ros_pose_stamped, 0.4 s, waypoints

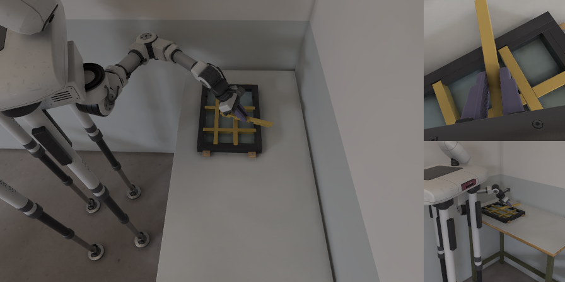R 760 -120 925, 51 -38 -77, -59 -81 1, 15. Base. Camera 438 -761 1789, 15 54 -82, 95 -30 -2
pose: {position: {x: 0.7603, y: -0.1196, z: 0.9251}, orientation: {x: 0.895, y: -0.293, z: 0.318, w: 0.108}}
gripper: {position: 0.0152}
base: {forward: 0.0000, left: 0.0000, turn_left: 0.000}

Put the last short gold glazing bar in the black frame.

pose: {position: {x: 0.7524, y: 0.0021, z: 0.9228}, orientation: {x: 0.923, y: -0.186, z: 0.330, w: 0.066}}
gripper: {position: 0.0000}
base: {forward: -0.0001, left: 0.0000, turn_left: 0.000}
